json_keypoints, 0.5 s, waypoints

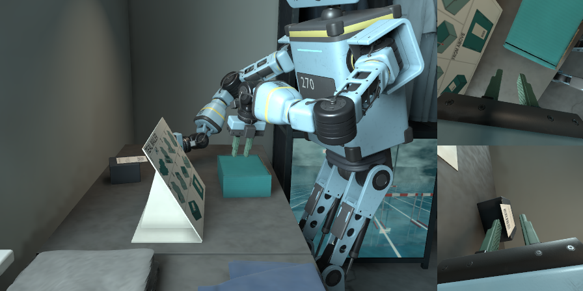R 629 -276 93, 93 37 -9, 10 -2 99, 36. L 399 88 179, 8 -26 -96, -100 -1 -8, 30. Base. Camera 814 1284 540, -27 -93 -26, -96 27 1
{"right": {"points": [518.2, -320.1, 104.1, 626.5, -275.6, 65.6, 632.3, -276.7, 121.2]}, "left": {"points": [388.7, 119.0, 294.9, 374.1, 87.9, 177.3, 423.4, 88.4, 181.5]}, "base": [0.0, 0.0, 0.000]}

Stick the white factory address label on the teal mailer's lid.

{"right": {"points": [552.6, -319.4, 88.9, 661.0, -276.2, 49.5, 667.1, -276.9, 105.0]}, "left": {"points": [388.6, 119.2, 295.0, 374.0, 88.0, 177.4, 423.4, 88.5, 181.6]}, "base": [-0.2, 0.1, 0.000]}
